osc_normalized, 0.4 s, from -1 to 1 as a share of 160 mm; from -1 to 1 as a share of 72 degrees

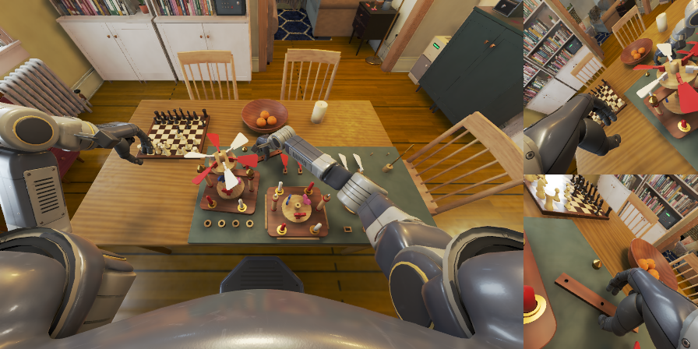R 628 -6 51, -2 4 -100, 90 44 0, 46, tips 15 16 124, 23 77 125, 6 77 125, -10 41 66, -22 39 60. L 412 341 317, 0 0 -100, -99 17 0, 23, tips 15 -27 125, 24 -66 125, 6 -66 125, -10 -40 66, -21 -39 59. Base. Head 0 58. Camera 102 2 712, 53 0 -85, 0 -100 0

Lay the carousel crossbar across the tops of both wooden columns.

[-0.009, 0.022, -0.005, -0.022, -0.010, -0.006, 0.04, 0.000, 0.000, 0.000, 0.000, 0.000, 0.000, 0.000, 0.000, 0.000, 0.000, 0.000, 0.000, 0.000, 0.000, 0.000, 0.000, 0.000, 0.000, 0.000, 0.000, 0.000, 0.51, 0.000, 0.000, 0.000, 0.000, 0.000, 0.000, 0.000, 0.000, 0.000, 0.000, 0.000, 0.000, 0.000, 0.000, 0.000, 0.000, 0.000, 0.000, 0.000, 0.000]
